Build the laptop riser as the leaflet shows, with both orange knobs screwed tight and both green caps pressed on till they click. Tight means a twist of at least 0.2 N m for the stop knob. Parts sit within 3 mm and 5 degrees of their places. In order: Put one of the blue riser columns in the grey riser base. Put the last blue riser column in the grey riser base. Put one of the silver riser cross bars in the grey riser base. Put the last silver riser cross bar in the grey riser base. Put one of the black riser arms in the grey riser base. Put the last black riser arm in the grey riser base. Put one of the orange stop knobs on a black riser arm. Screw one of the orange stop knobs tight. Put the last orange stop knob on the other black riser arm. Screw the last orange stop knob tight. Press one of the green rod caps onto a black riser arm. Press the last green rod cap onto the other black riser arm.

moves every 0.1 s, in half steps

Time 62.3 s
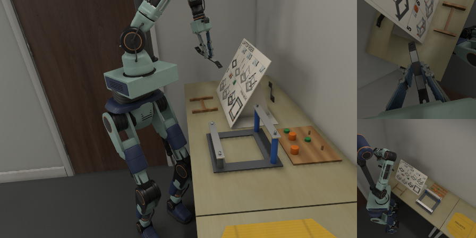C527 R530593617516597482417503445025e505483554

R485468402503522510500
R499484394e458468425
R507494391496500501500
R510496388496498499500
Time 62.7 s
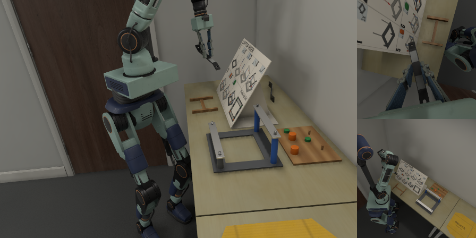C527 R529588595511598482412501452025e495474537

R508496389496498499500
R509494393496498499500
R509494391495496497500
R509494391495496497500e439480464
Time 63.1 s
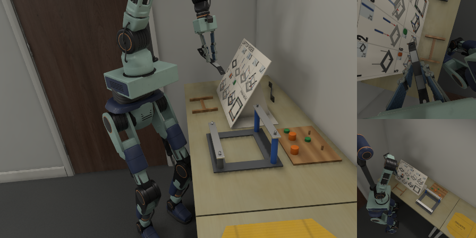C527 R531587571512597480413501450025e480468527

R509494391495498497500e441484466
R511496392496498499500e443488471
R509496393496498499500e446492473
R509494393495498497500e449496470
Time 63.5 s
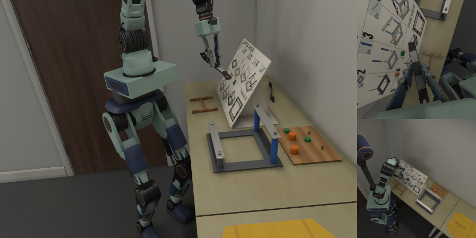C527 R532586551514597479414501449025e468466519

R508494389495496497500e454500464
R509494391495496497500e459504460
R509494391495498497500e463508461
R509494391495498497500e465512460
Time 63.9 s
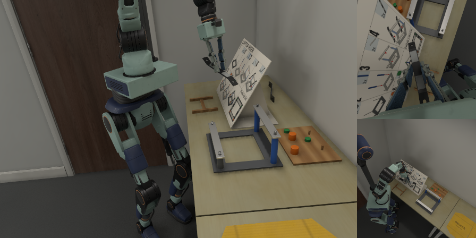C527 R534585524516596476416501446025e459467510

R509494391495498497500e467514462
R509494393495498497500e470514463
R509494393495498497500e472516463
R511494390495496497500
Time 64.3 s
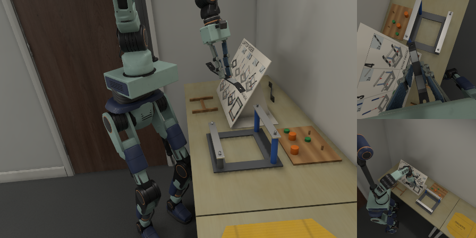C527 R536584504518595475417501445025e451470500

R509494393495496497500
R510496395495498497500
R509496393494496495500
R509498393493490492500
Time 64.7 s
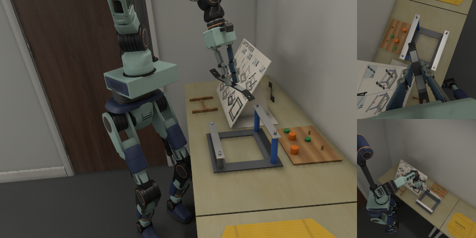C527 R538583477521594472419501442025e446475492

R508506397490480486500
R508512410486470481500e449532463
R505520440487464477500
R502524472486460473500
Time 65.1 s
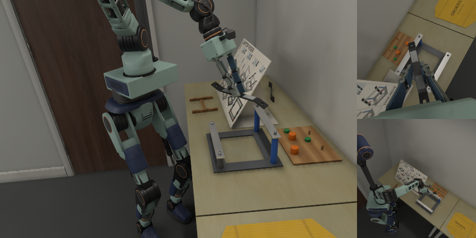C527 R539585459535589470430504429025e436482484

R501524502486458473500
R498526521488456474500e437536479
R497528532488456474500e428562463
R496530535488456474500e420586455
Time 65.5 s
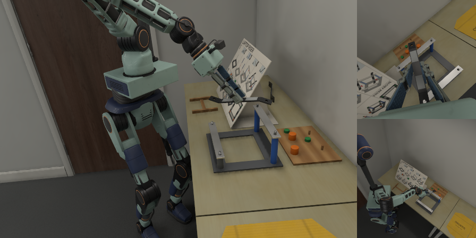C527 R539591460562576478460506408025e422490479

R496530537490456474500
R498528534490458474500
R497536532489462478500
R497542526490470482500
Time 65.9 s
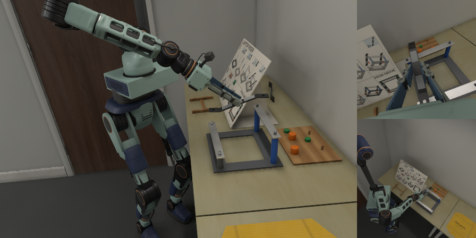C527 R538598468579561495491502400025e407512471

R498544515495482489500
R498542507499492496500
R499526502
hold
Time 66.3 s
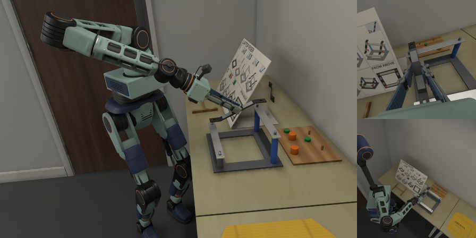C527 R538606470582557500500500400025e403524467

R500500500
hold
R501500502
R495504512
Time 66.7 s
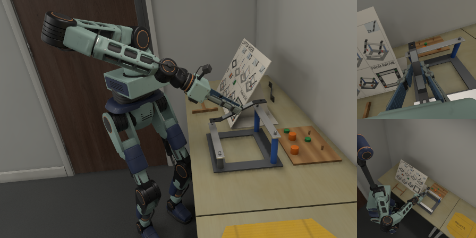C527 R538606470582558500500500400025e404524467

R492508523501500502500
R493510525
R495510518499498502500
R497510511
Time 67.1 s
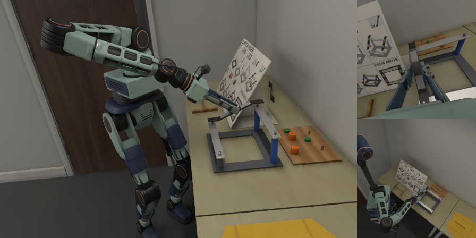C527 R536608475581558500500500400025e402528467

R497512505
R498512501
R499512498
R500514500
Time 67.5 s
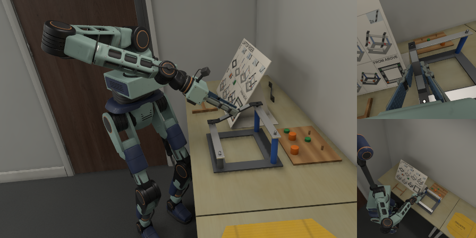C527 R536611475581559500501500400025e402531466

R500514500
R500510500
hold
hold
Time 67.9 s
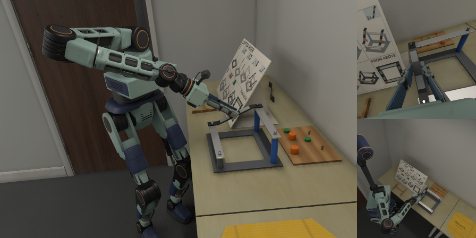C527 R536613475581559500501500400025e401533466

R500500500500500500515
hold
hold
hold
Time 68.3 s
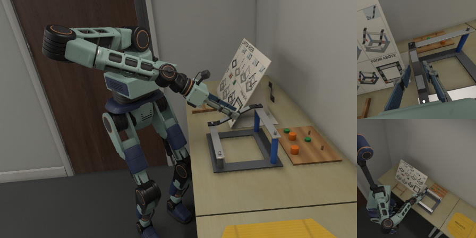C527 R536613475581559500501500400040e401533466

hold
hold
R490478501
R480456504501498502500
R484444515497488505500e516382531
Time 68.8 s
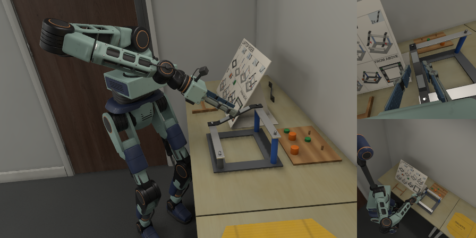C527 R534608476581559501501500400040e401526468

R496442526496478507500
R502444535497474509500
R508448539495470510500
R513452542493468511500
